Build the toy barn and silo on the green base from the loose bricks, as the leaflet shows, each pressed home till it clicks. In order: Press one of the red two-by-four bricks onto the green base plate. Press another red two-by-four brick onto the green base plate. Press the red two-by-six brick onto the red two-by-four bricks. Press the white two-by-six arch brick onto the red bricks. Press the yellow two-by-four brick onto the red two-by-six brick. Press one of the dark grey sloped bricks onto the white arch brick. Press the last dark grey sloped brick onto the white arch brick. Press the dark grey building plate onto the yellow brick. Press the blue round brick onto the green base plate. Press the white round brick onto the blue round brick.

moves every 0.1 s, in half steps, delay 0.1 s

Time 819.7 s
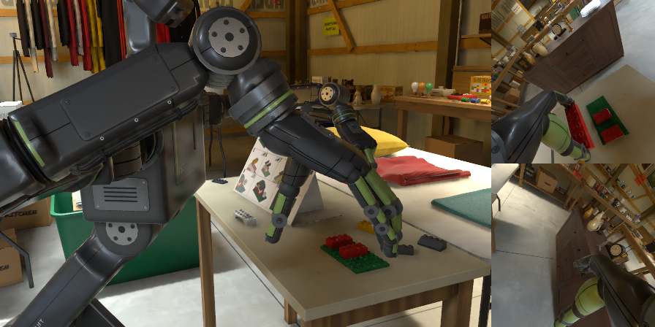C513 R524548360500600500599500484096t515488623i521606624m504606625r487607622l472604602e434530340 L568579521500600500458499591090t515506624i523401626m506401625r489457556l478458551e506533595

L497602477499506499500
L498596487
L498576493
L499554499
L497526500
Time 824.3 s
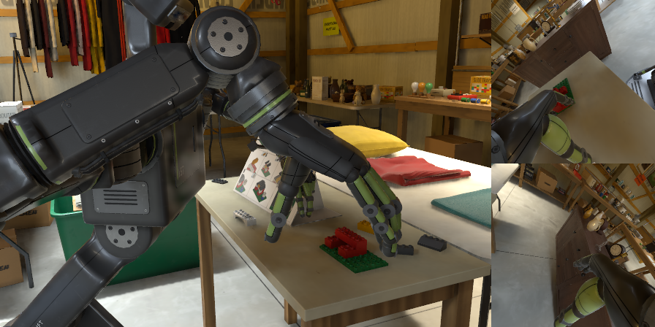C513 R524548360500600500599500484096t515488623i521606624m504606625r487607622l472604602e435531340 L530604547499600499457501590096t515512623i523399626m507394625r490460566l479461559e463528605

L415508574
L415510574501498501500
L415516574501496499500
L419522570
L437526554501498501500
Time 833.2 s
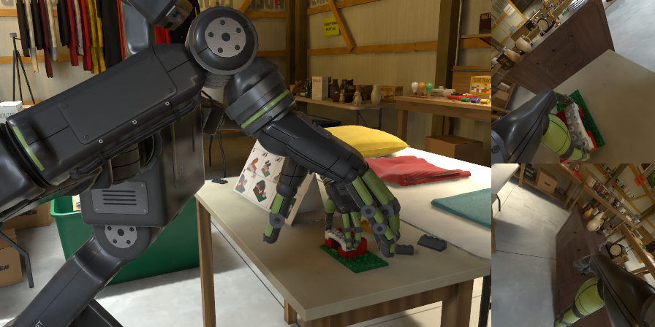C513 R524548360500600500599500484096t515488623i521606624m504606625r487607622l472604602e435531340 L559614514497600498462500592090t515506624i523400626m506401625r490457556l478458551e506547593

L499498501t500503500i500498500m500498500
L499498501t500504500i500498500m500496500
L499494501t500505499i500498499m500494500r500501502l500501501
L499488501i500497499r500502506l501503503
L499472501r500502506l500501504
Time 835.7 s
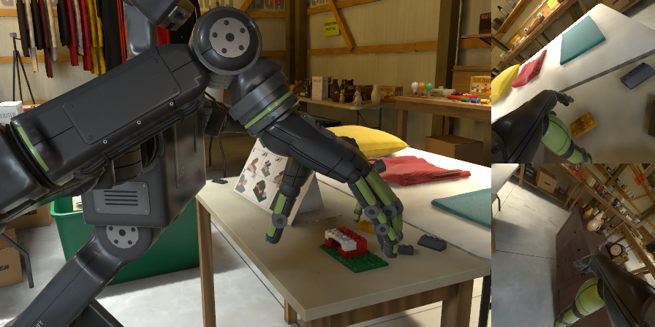C513 R524548360500600500599500484096t515488623i521606624m504606625r487607622l472604602e435531340 L587612548500600500423500436096t515512623i524394624m507393625r490460566l479461559e514550587

hold
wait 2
Lt500498501i500501500m500502500
L501502501t500482502i500512501m500512500
L503504503500502500500i500514501
L504506504i500513500m500512500
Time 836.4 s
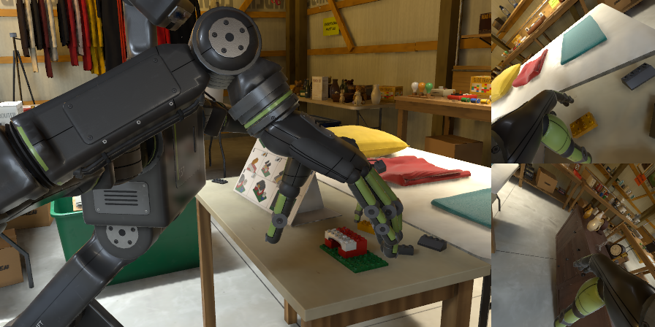C513 R524548360500600500599500484096t515488623i521606624m504606625r487607622l472604602e435531340 L587612549500600500423500436094t515507624i524399625m506397625r490460566l479461559e514550587

L504508504t500490500i500511500m500512500
L501518501t500488500i500512500m500512500
L500526500t500494500i500512500m500512500
L499526499t500496500i500505500m500506500
L499518499t500498500i500503500m500505500
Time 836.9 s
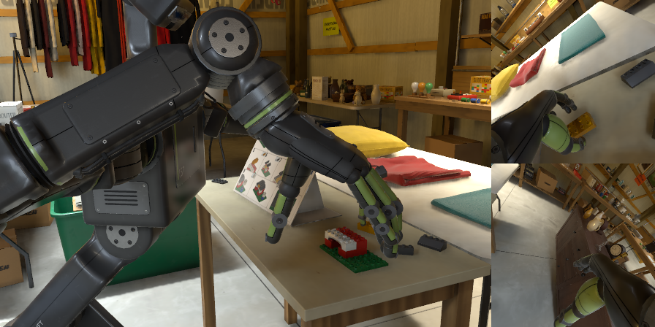C513 R524548360500600500599500484096t515488623i521606624m504606625r487607622l472604602e435531340 L588616549500600500423500437052t515486625i524420626m506417625r490460566l479461559e515552586

L499510501m500504500
Li500502500m500502500
Lt501489498i500507499m500506498r500500498l500500498
Lt500499500i500501500m500501500r499500500l501500500
Lt500501500r500500501l500500501
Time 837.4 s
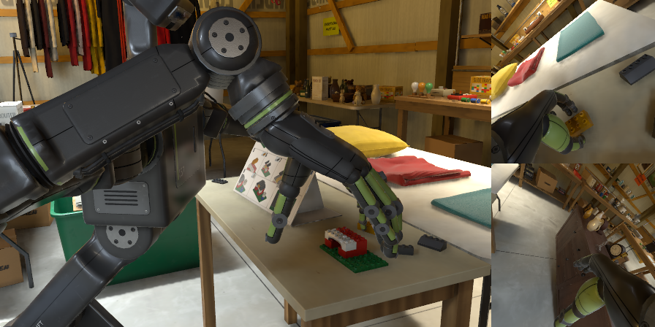C513 R524548360500600500599500484096t515488623i521606624m504606625r487607622l472604602e435531340 L588619549500600500423500437042t515482624i524425625m506424625r490460565l479461559e515553586

hold
Lt500496500i500505500m500505500
L499500501i500505500
L499502501t500495500i500505500m500505500
Lt500495500i500505500m500505500
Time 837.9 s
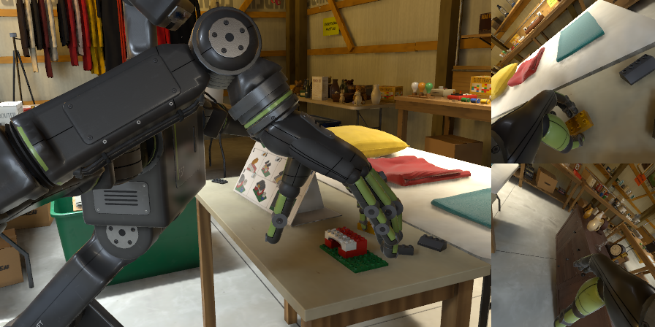C513 R524548360500600500599500484096t515488623i521606624m504606625r487607622l472604602e435531340 L588619549500600500423500437035t515479624i524429625m506428625r490460566l478461560e515553586

Lt500496500i500505500m500505500
Lt500496500i500506500m500505500
Lt500494499i500503499m500503499r500500499
Lt502480494i499508497m499508496r500500497l501500498
L500488500t503468488i498514495m499513494
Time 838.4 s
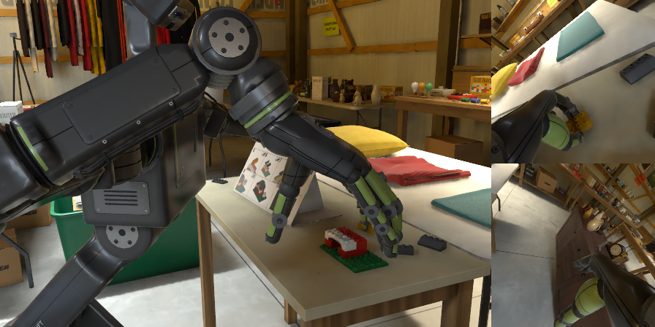C513 R524548360500600500599500484096t515488623i521606624m504606625r487607622l472604602e435531340 L588620549500600500423500437029t515477625i524433626m506433626r490460566l478461560e515553586

L500470500t504466487i498516495m499515494r500500497l501500497
L496450496500508500500i498518494m500516493r500500497l501500497
L488440489500518500500
L483444481500532500500r500500497l500500498
L477458472500550500500r500500497l500500498
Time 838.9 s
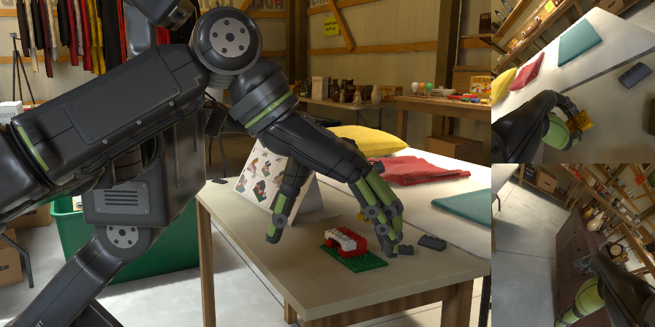C513 R524548360500600500599500484096t515488623i521606624m504606625r487607622l472604602e435531340 L587611548500600500419500442026t515474624i525433625m507433625r491460562l480461556e513550588

L471472467500560500500e469472526
L468480464500562500500m498516494r500499497l500499498
L468486464500560500500
L471490464500560500500
L471492464499562501500r499499499l500499499
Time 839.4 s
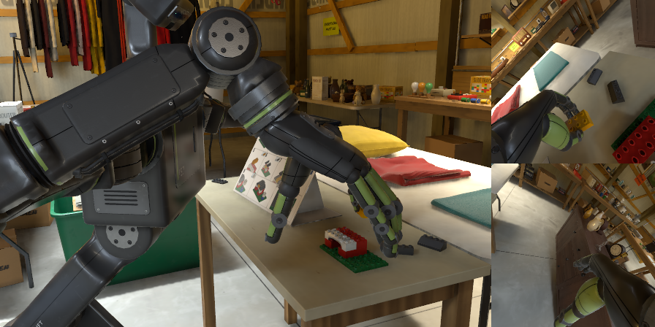C513 R524548360500600500599500484096t515488623i521606624m504606625r487607622l472604602e435531340 L580603539500600501400500491026t515474624i525433625m506433625r491459558l479460553e505544594

L470492465499562501500
L470494465500560500500
L471496464500560500500r500499499l500499499
L471498464500562500500
L471500464500562500500
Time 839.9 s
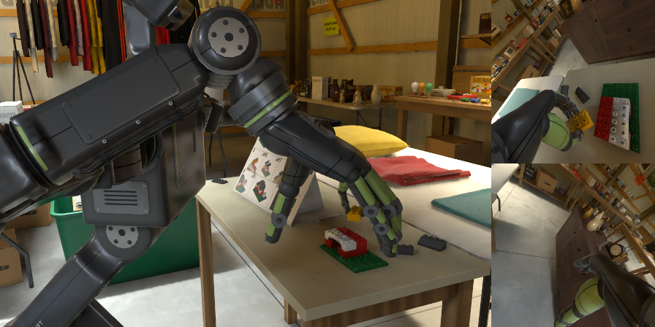C513 R524548360500600500599500484096t515488623i521606624m504606625r487607622l472604602e435531340 L572602529500600501412500547026t515474624i525433625m506433625r490458557l478459552e501542597

L471502464499562501500
L471504464499562501500
L472506468499556499500
L477510472499546499500
L486510483500530500500e513504493
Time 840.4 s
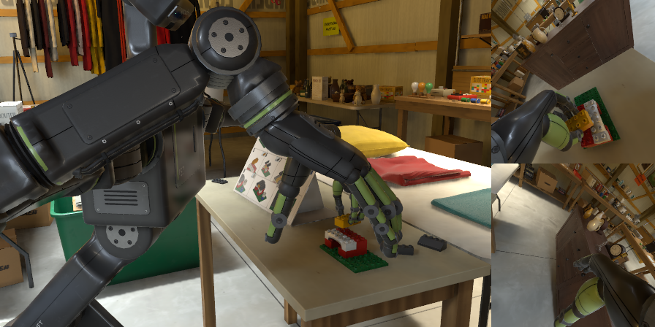C513 R524548360500600500599500484096t515488623i521606624m504606625r487607622l472604602e435531340 L564603519500600500451500587026t515474624i525433625m506433625r490458556l478458551e503543595

Le511494494
L497500500
L499498501500500500500
hold
hold
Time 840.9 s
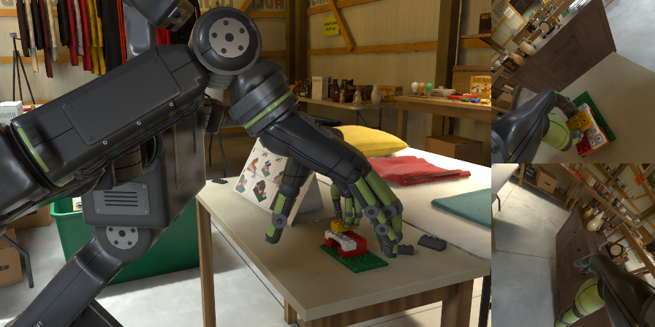C513 R524548360500600500599500484096t515488623i521606624m504606625r487607622l472604602e435532340 L562604517501600500463500593026t515474624i525433625m506433625r490458556l478458551e505543594

L501508499499500501500
L503516497
L501516499
L500512500500498500500
L499508499
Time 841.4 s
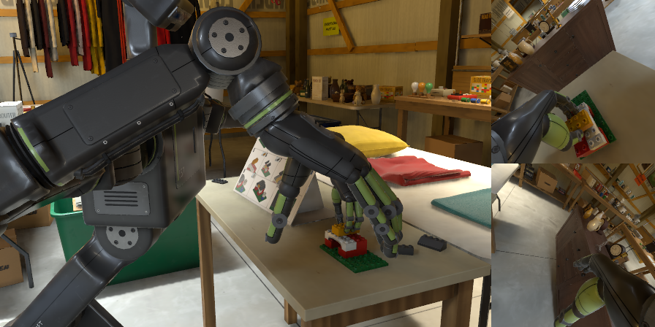C513 R524548360500600500599500484096t515488623i521606624m504606625r487607622l472604602e435532340 L563607516500600500463500593026t515474624i525433625m506433625r490458556l478458551e506544594

L499506499
hold
L499506501
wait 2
L499512501
L499520501
L499528501
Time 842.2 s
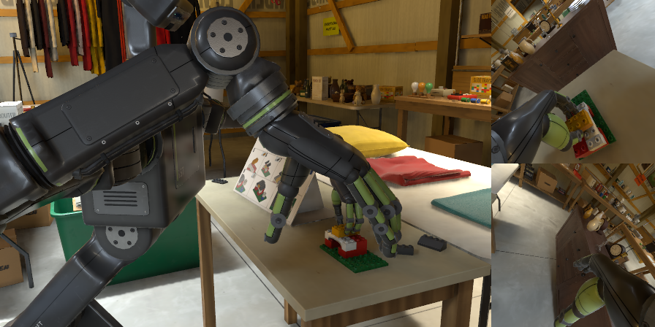C513 R524548360500600500599500484096t515488623i521606624m504606625r487607622l472604602e435532340 L563608516500600499462501593025t515474624i525434625m506434625r490458556l478458551e506544594

L499534501
L499538501
L499540504
hold
hold
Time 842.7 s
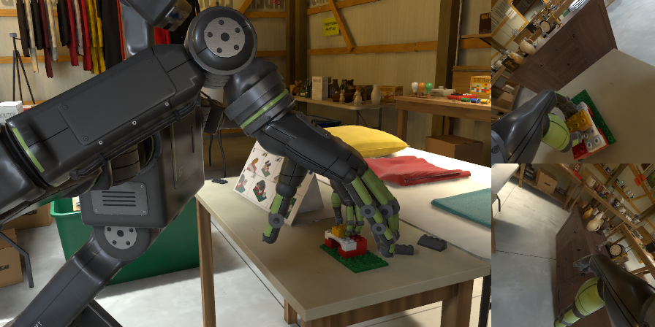C513 R523548360500600500599500484096t515488623i521606624m504606625r487607622l472604602e435532340 L563609515501600499462501593025t515476624i524435624m506435624r490458556l478458551e507545593

L497518506t502473491i498511497m500510496r500499500
L497504506t501491498i499504499m500504499r500499500
L499502504t500501500i500499500m500499500r500501500
L497502503t500504500i500498500m500498500r500501500
L497502503t500505500i500496500m500496500
Lt500505500i500493501m500494501r500501504l501502502
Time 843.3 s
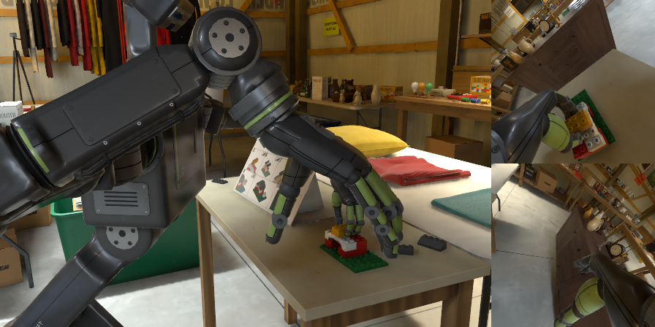C513 R524548360500600500599500484096t515488623i521606624m504606625r487607622l472604602e435532340 L563609516500600500463500593030t515478624i524433625m506433624r490458556l478458551e507545593

L499496501t500502500m500494501l501503503
L500492500i499497500r500501507l500502505
L500492500t500499500i499499500
Lt500499500r500500504l500500502
Ll501500502
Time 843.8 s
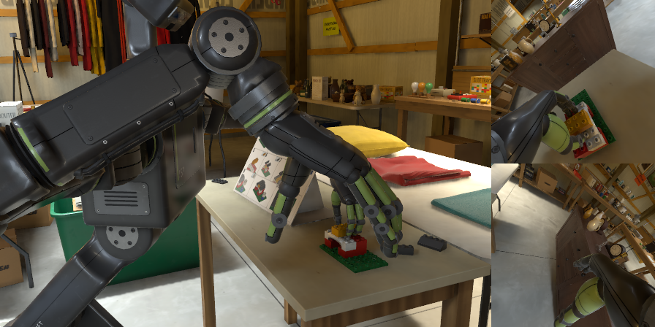C513 R524548360500600500599500484096t515488623i521606624m504606625r487607622l472604602e435532340 L562609516500600500463500593040t515481624i524427625m506426625r490460563l478461556e506545593

Lr500500502
Ll500500502
L499498504500502500500l500500502
L499498507
L499496504
L499494501
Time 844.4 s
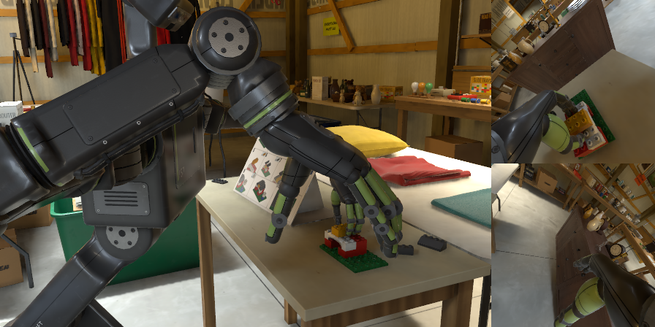C513 R524548360500600500599500484096t515488623i521606624m504606625r487607622l472604602e435532340 L562608517500600500463500593040t515481624i524426625m506426625r490459566l479461559e506544594

hold
hold
hold
Lt500495500i500505500m500504500
hold
Li500505500m500504500
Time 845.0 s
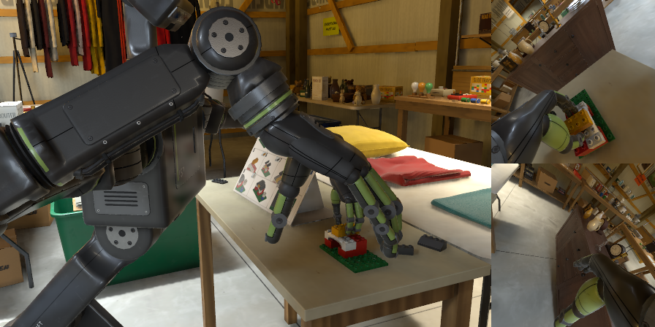C513 R524548360500600500599500484096t515488623i521606624m504606625r487607622l472604602e435532340 L562608517500600500463500593035t515478624i524429625m506428625r490459566l479461559e506544594

Lt500496500i500505500m500504500
Li500505500m500504500
Lt500501500i500500499m500501500
Lt501488497i499506498m500504498r500500499l500500499
Lt502475492i499511496m500510496r500500497l500500497
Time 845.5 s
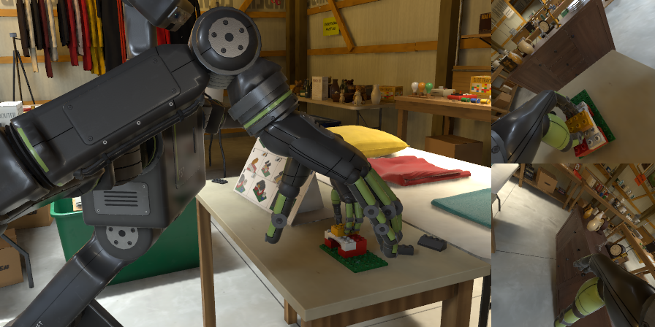C513 R524548360500600500599500484096t515488623i521606624m504606625r487607622l472604602e435532340 L562608517500600500463500593030t515477624i524433625m506432625r490459566l479461559e506544594

Lt503466487i498516495m499514494l501500497
Lt503468488i498516495r500500497
Li498517495m499515494r500500497l501499498
Ll500499498
Lr500500497l500500498
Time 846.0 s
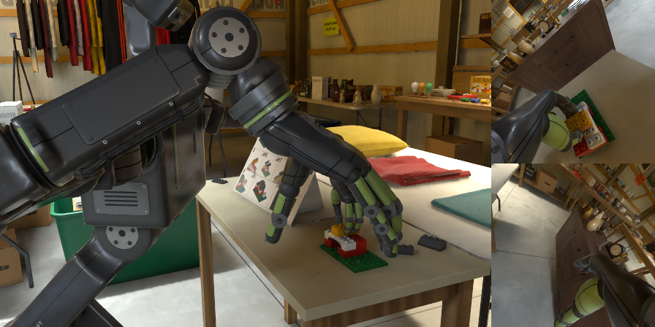C513 R524548360500600500599500484096t515488623i521606624m504606625r487607622l472604602e435532340 L562608517500600500463500593026t515473624i524433625m506432624r491459561l479460555e506544594

Ll500500498
Lr499500497l500499498
L500500500
L500502500
L499502501r500499499l500499498
L499502501
hold
Lr500499499
hold
L499502501501498499500
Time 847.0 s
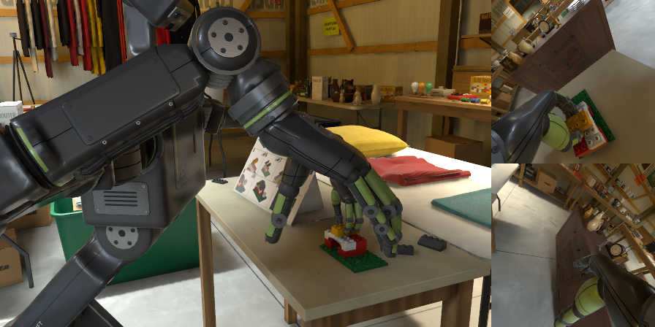C513 R524548360500600500599500484096t515488623i521606624m504606625r487607622l472604602e435532340 L562608517500600500463500593026t515474624i524434625m506432624r490458557l478459551e506544594

L500502500501496499500
L499502499500494500500
L497502497500494500500
L499502499500496500500
L501500499
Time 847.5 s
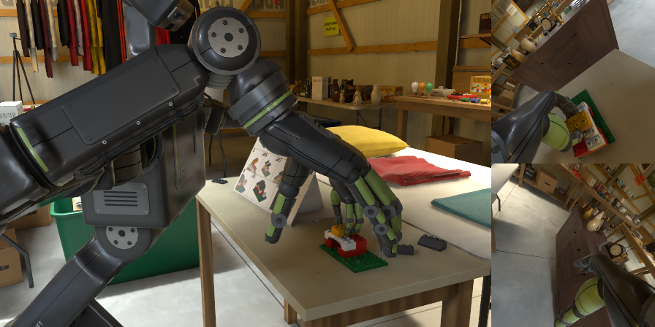C513 R524548360500600500599500484096t515488623i521606624m504606625r487607622l472604602e435532340 L562608516501600500460500592026t515474624i524434625m506432624r490458556l478458551e506544594

L503500503
L500500506
L497500506
L496500502
L496500499
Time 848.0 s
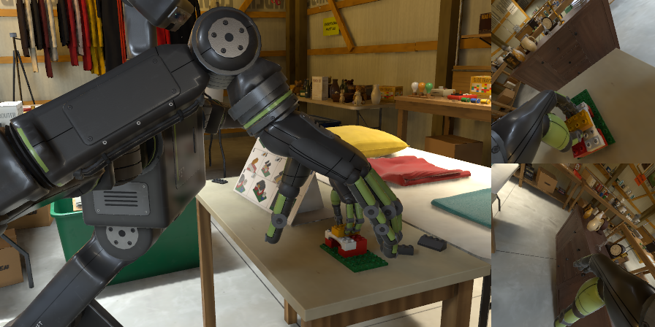C513 R524548360500600500599500484096t515488623i521606624m504606625r487607622l472604602e435532340 L562608516500600500459500591026t515474624i524434625m506432624r490458556l478458551e505544594

L498500496
hold
L500502500t505468488r500499499
hold
hold
L501510501
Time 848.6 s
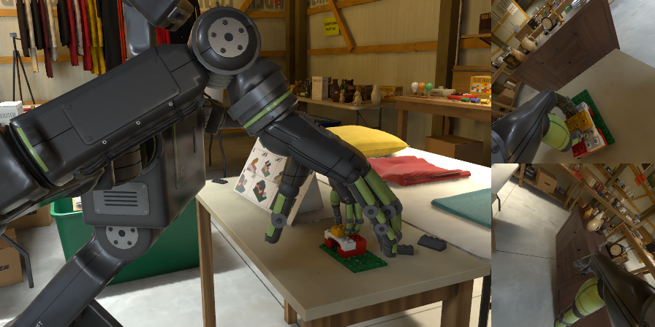C513 R524548360500600500599500484096t515488623i521606624m504606625r487607622l472604602e435532340 L562608516500600500459500591026t515474624i524434625m506432624r490457556l478458551e505544594

L501518501
L500524503
L500530503
L500534503
L500532503
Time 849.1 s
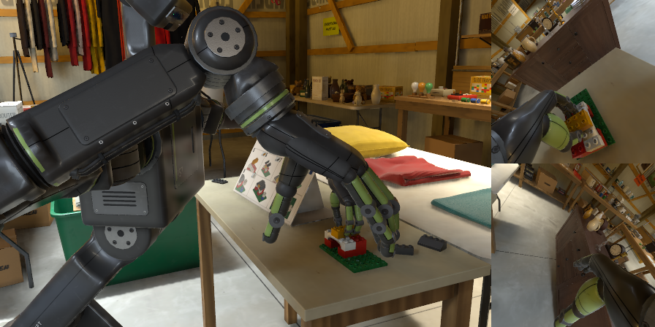C513 R523548360500600500599500484096t515488623i521606624m504606625r487607622l472604602e435532340 L562610516501600499459501591025t515474624i524434625m506433624r490457556l478458551e506545594

L500534503
hold
hold
L500516503t501483496i499508498m500507498
L499502504500502503500t500499500i500500501m500500501
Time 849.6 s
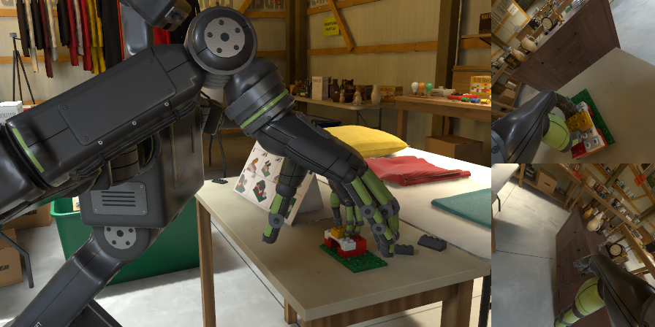C513 R523548360500600500599500484096t515488623i521606624m504606625r487607622l472604602e435532340 L562610516501600500459501591026t515474624i524434625m506433624r490457556l478458551e506545594

L500498503t500502500i500498500m500498500
Lt500504500i500496500m500496500
L499496501t500510500i500489500m500489500r500501502l500501501
L499488501t500522500i500476500m500477501r500502506l501502505
L500472500t500520500r500501504l500501504
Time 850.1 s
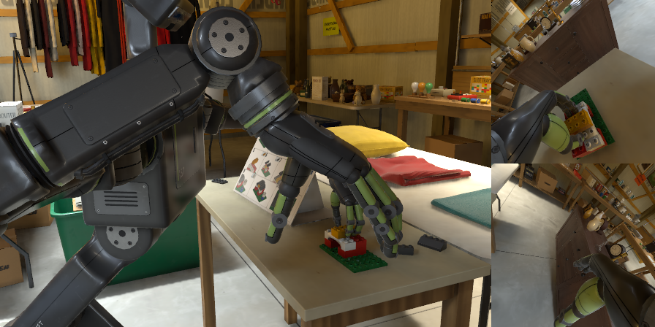C513 R524548360500600500599500484096t515488623i521606624m504606625r487607622l472604602e435532340 L562609516500600500460500592043t515482624i524425626m506424625r490458557l478459551e506545594

L504460501500498500500t500512500r500503504l500501503
L534458502500494500500t500504500i499496500r500501505l500501504
L568464504500492500500l501501504
L593478507500490500500r500499503l501500504e549500466
L605490506500486500500e553504459
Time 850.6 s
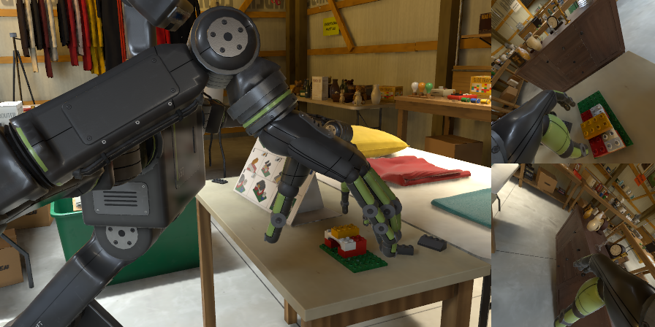C513 R524548360500600500599500484096t515488623i521606624m504606625r487607622l472604602e435532340 L572600517500600500456500590076t515499624i524407625m506408625r490460565l479461558e509544592

L609498505500486500500r500500501e558508451
L609506505500486500500e558510445
L610510506500486497500
L606516508500486497500
L603528508501486499500
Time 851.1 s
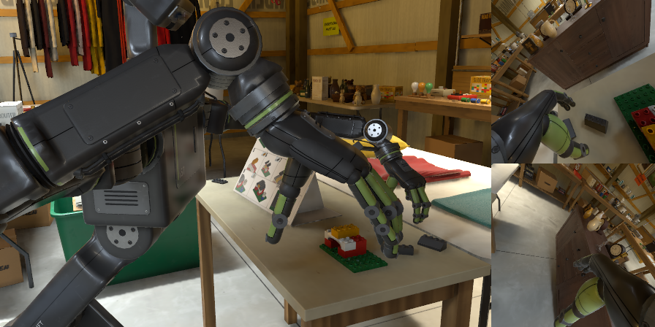C513 R524548360500600500599500484096t515488623i521606624m504606625r487607622l472604602e435531340 L603601518500600499444500583076t515499624i524407626m506408625r490460566l479461560e525546578

L595538505501486499500
L565542504500490497500
L535542503
L516528504
L503510503501498499500
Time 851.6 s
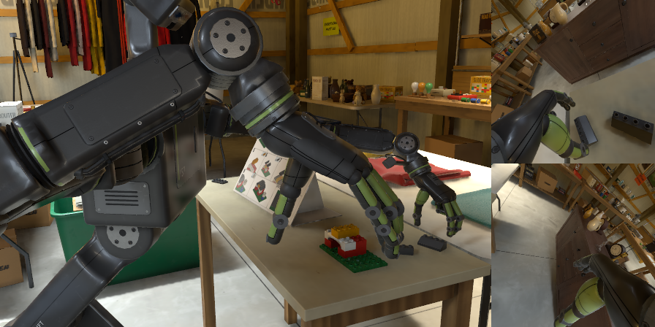C513 R524548360500600500599500484096t515488623i521606624m504606625r487607622l472604602e435531340 L621611519499600499438500578076t515499624i524407626m506408625r490460566l479461560e536552558

hold
hold
L497506506
L495514509501500499500
L495524509
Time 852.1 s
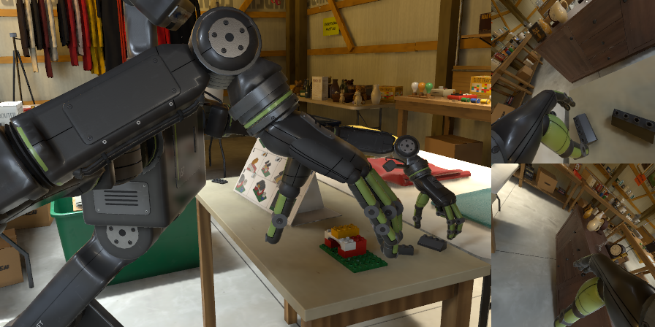C513 R524548360500600500599500484096t515488623i521606624m504606625r487607622l472604602e435531340 L621613520500600500437500578076t515499624i524407626m506408625r490460566l479461560e536553557

L496532504
L499528501
L500520500
hold
hold
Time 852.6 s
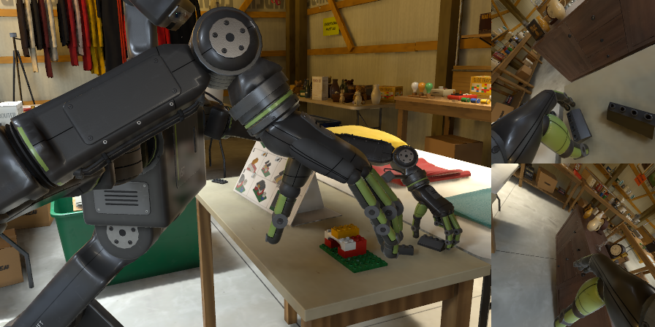C513 R524548360500600500599500484096t515488623i521606624m504606625r487607622l472604602e435531340 L621620520500600500437500578076t515499624i524407626m506408625r490460566l479461560e536556555

hold
L497498503
Lt500495500i500504500m500505500
L499502501
Lt500495500i500504500m500505500
L497500500t500495500i500504500m500505500
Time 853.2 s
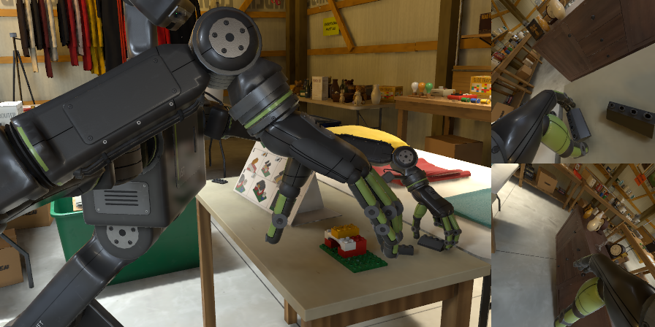C513 R524548360500600500599500484096t515488623i521606624m504606625r487607622l472604602e435531340 L621620520500600501437500578070t515496624i523410626m506412625r490460566l479461560e536556555

Lt500495500i500504500m500505500
L499500501t500496500i500504500m500505500
Lt500501500i500504500m501500500
Li500505500m500499500
L499496501t500494500i500502500m500503500
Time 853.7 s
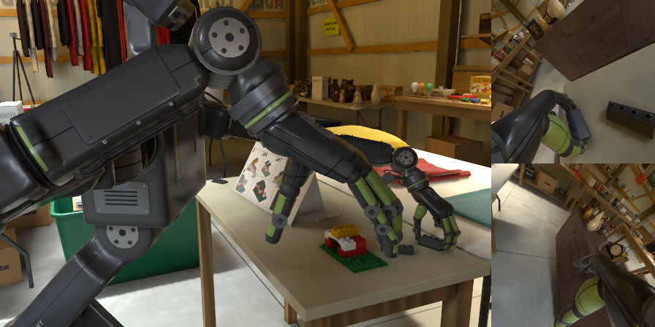C513 R524548360500600500599500484096t515488623i521606624m504606625r487607622l472604602e435531340 L621621520500600500437500578062t515492624i523416626m506416625r490460566l479461560e536557555

L499478501t501479498i500507499m500510498r500500498l500500498
L497458503t502466495i499513499m500516497r500500497e499474518
L493440502499496499500t502464493i499517498m499517496l501500497
L486432497500490500500t503464492i498518498m499519496r500500497
L467440494500480500500i498519498r500500497l501500497
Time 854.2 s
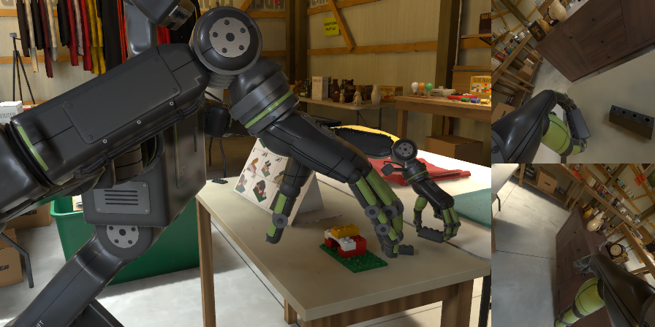C513 R524548360500600500599500484096t515488623i521606624m504606625r487607622l472604602e435531340 L620613520501600500436500577058t515490624i524417625m506417625r490460563l479461558e535552559

L449452490500468500500r500500497
L438460490499460501500r500500497l500500498
L430468486499456501500r500500497l500500498
L426478482499454501500
L418482479499448501500t502464492r499499498l500499498
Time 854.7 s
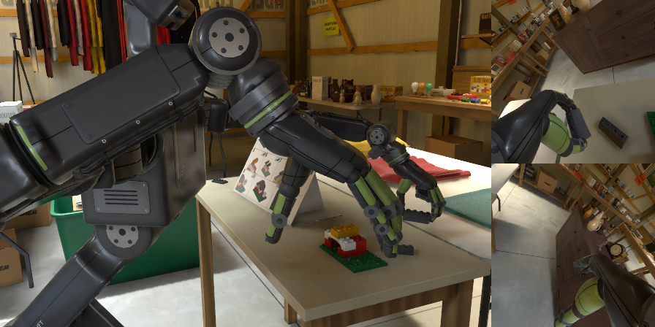C513 R524548360500600500599500484096t515488623i521606624m504606625r487607622l472604602e435531340 L607601518501600501416500554057t516489624i523417626m506417625r491460559l479461554e526543576

L412486479499442501500
L406488479499440501500
L406494479499438501500r500499499l500499499
L406500479501438501500
L406506479501438501500
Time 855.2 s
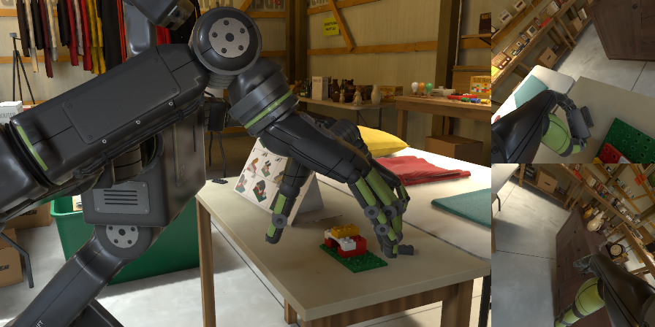C513 R524548360500600500599500484096t515488623i521606624m504606625r487607622l472604602e435531340 L583598512501600500400501504057t516489625i523417626m506417625r490459557l479459552e522542582

L422514483500448503500t501464492r500498499l500499499
L447522488500464503500
L472520495501482501500
L487510499
L496502502500498503500
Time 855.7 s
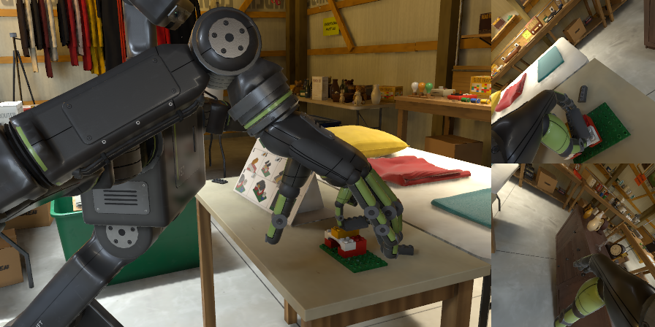C513 R524548360500600500599500484096t515488623i521606624m504606625r487607622l472604602e435531340 L566601508501600500406501465057t515489625i523417626m506417625r490457556l478458551e526548575

L499500501
hold
hold
L501508499e504496496
L504516498
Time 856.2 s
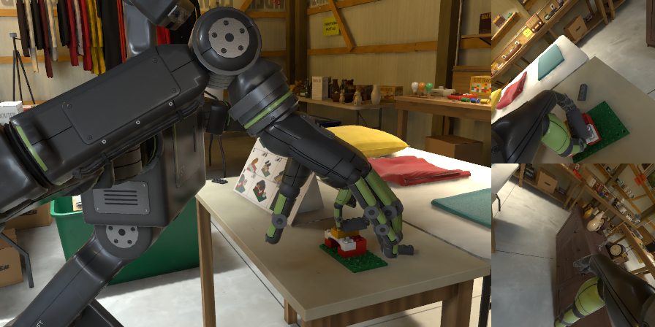C513 R524548360500600500599500484096t515488623i521606624m504606625r487607622l472604602e435531340 L565602508500600500407500464057t515489624i523417626m506417625r490457556l478458551e527548575

L503520500
L499522504
L496516507
L496508510
L496504507
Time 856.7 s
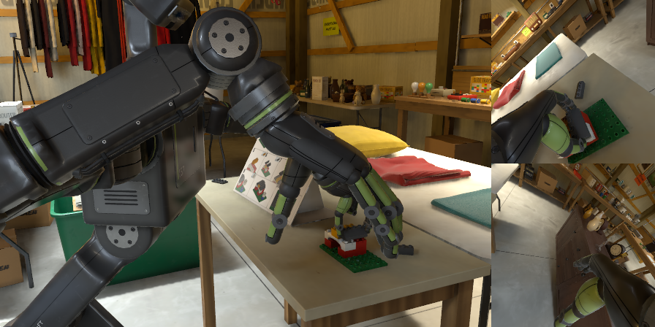C513 R524548360500600500599500484096t515488623i521606624m504606625r487607622l472604602e435531340 L566607508500600500407500464057t515489624i523417626m506417625r490457556l478458551e527549574

L499506504
L500506500
L500506500
hold
hold
L500510500
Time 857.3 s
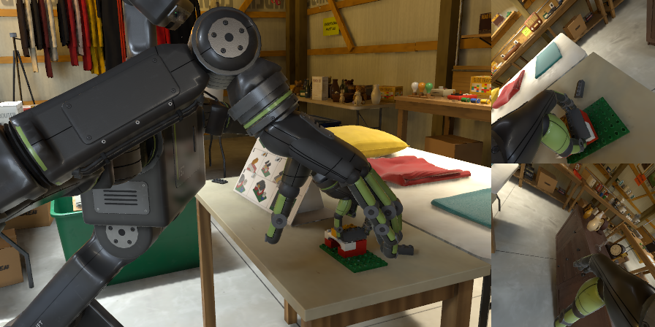C513 R524548360500600500599500484096t515488623i521606624m504606625r487607622l472604602e435531340 L566609509500600500407500464057t514489624i523417626m506417625r490457556l478458551e526550575

L499518499501500501500
L499526499503500503500t504464492
L499532499504502504500
L499532499
L499534499
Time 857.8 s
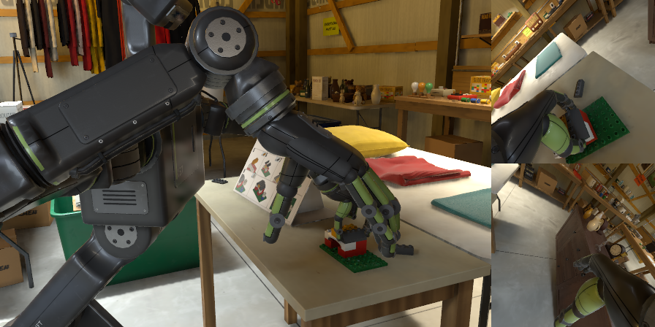C513 R524548360500600500599500484096t515488623i521606624m504606625r487607622l472604602e435531340 L566610509500600502407501464057t513490624i523417625m505417625r490457556l478458551e527551573

L499534499502500504500
hold
hold
L497528500500502503500
hold
L497526500t503472496i500513499m500514498
